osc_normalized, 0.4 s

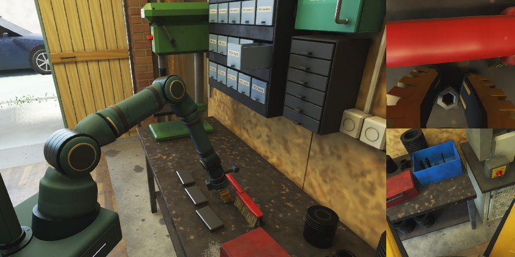R 458 -255 1238, 68 55 -48, 60 -80 -6, 87. L 334 652 776, 31 19 -93, 52 -85 0, 22. Camera 615 -230 1500, -40 82 -40, 90 43 -2

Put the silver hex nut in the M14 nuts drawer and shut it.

[0.000, 0.000, 0.000, 0.000, 0.000, 0.000, -1.00, -0.011, -0.009, 0.076, 0.006, 0.001, 0.008, 0.69]
